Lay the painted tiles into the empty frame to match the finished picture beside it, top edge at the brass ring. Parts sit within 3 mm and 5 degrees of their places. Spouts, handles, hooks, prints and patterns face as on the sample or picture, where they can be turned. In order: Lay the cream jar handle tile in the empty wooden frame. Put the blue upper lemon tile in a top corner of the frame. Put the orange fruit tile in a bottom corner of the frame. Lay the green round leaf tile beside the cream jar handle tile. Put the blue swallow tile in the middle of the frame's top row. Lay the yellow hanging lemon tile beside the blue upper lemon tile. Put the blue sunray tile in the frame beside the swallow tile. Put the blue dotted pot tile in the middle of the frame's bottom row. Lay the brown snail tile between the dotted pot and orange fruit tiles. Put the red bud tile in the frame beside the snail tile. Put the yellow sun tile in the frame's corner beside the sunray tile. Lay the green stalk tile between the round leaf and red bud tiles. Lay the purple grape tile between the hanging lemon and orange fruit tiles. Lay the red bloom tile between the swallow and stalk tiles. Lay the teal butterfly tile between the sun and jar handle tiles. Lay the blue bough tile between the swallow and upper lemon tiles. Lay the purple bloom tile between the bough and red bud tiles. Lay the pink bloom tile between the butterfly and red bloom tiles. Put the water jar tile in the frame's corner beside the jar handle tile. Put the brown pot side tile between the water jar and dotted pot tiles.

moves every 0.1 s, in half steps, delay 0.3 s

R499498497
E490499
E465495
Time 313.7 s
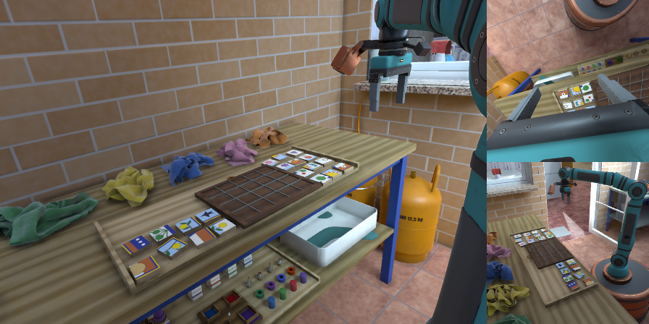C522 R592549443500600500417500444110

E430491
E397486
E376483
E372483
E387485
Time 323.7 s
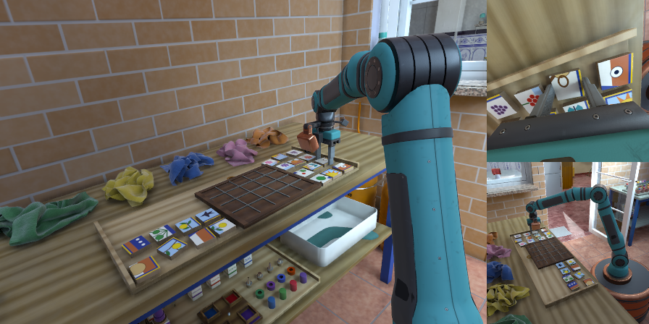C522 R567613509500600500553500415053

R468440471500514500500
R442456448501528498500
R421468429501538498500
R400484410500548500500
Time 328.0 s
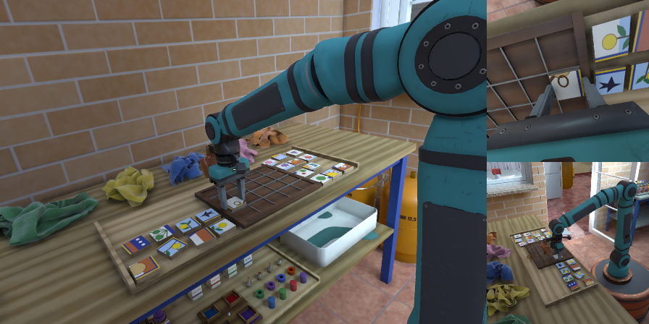C522 R482610435500600500422500437053

R501496498
R501484498
R500470497500498500500
R492464488500486500500
R479466475500470500500
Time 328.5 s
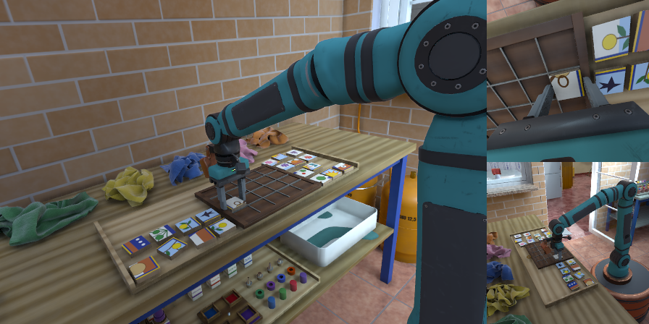C522 R482610435500600500422500437058

R462476455500444500500
R447484436500424500500
R435492421500404500500
R427496412498392501500
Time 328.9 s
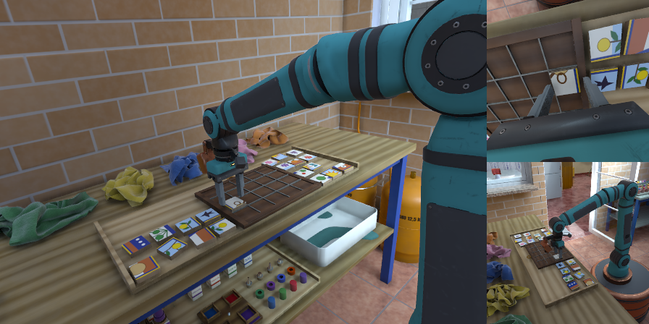C522 R480605433500600500427500431058

R423496407498386501500
R420498405498384501500
R419498404498384500500
R422502407498386502500
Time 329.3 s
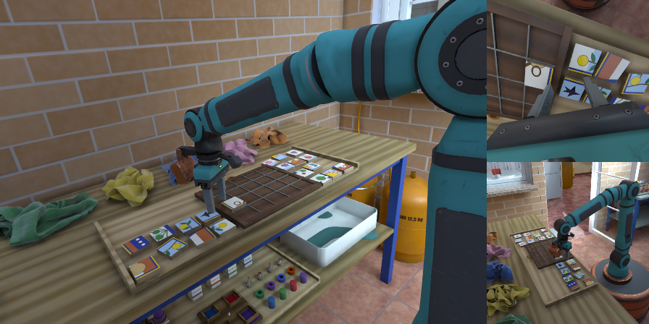C522 R471603423500600501463501407058

R428506414498396501500
R439514425499410502500
R453522443499432502500
R469526460499452502500
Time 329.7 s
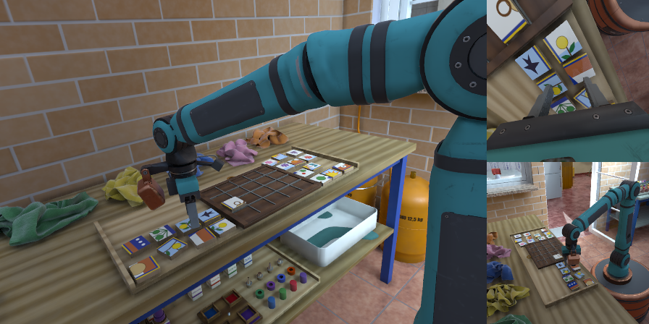C522 R456603405501600500540500409058

R484518477499474501500
R494508489
R500500497
R503498500500500500500
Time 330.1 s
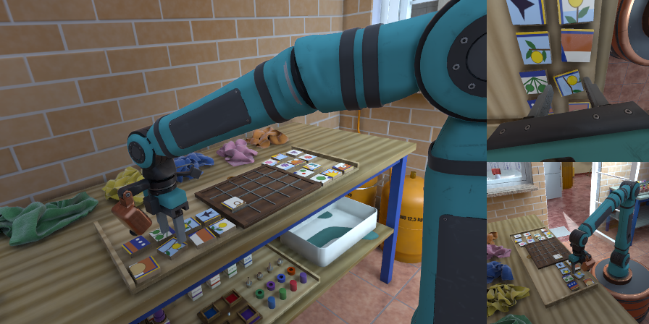C522 R447606395500600500575500434058

hold
R502500499
R502508499
R502520499
R503524500
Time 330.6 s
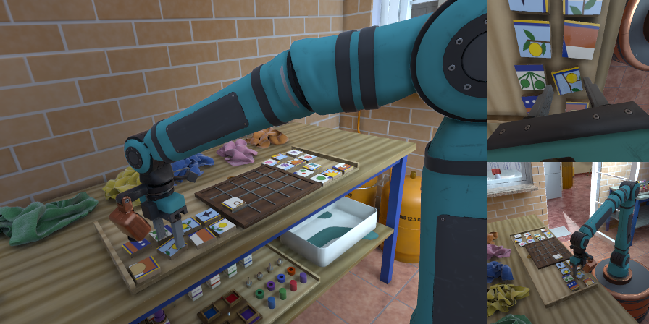C522 R445608393500600500580500440058

R503520500
R502510499
R502506499
hold
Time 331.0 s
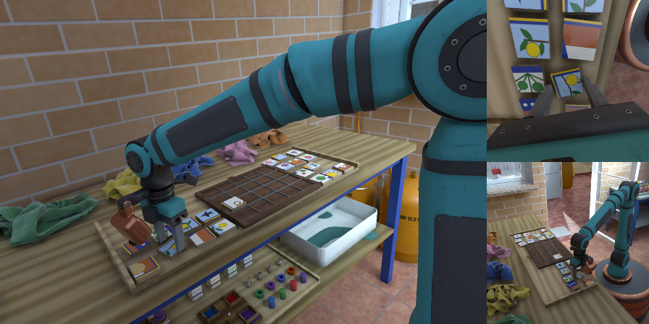C522 R445611393500600500580500440058

R503500500500500500488
hold
hold
hold
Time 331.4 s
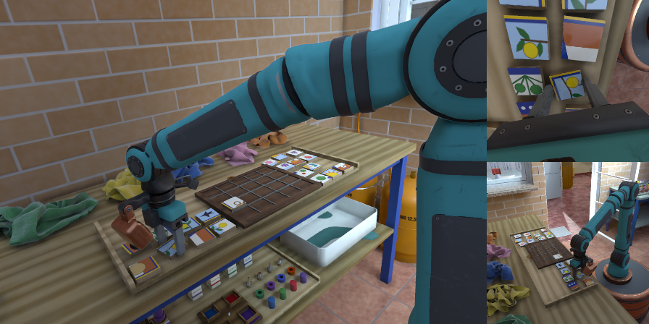C522 R445613393500600500580500440058

R502492499
R502474499500500500490
R504452502
R511440514
R522442533500502500500
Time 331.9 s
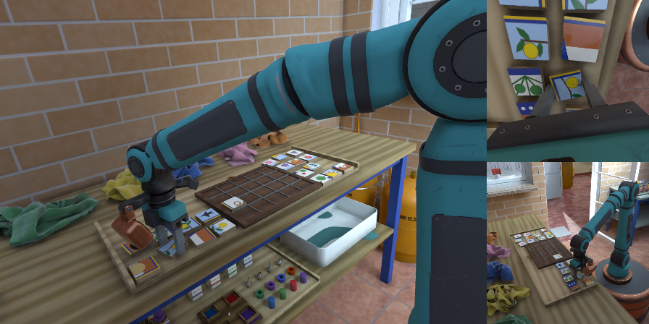C522 R445613393500600500580500440053

R540458560500504500500
R555470584500508500500
R570484605500508500500
R576492618500508500500
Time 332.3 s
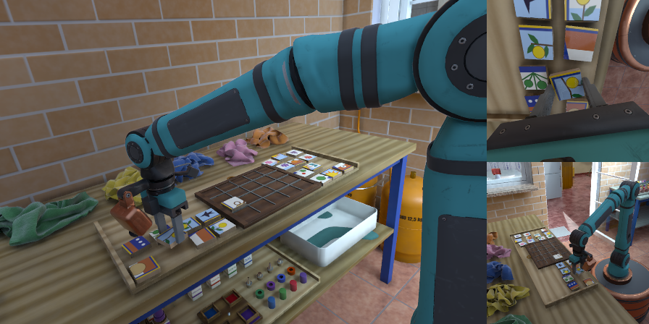C522 R447605395500600500580500440053

R580498626500508500500
R581498628502510499500
R582498627502510499500
R583498627502510499500
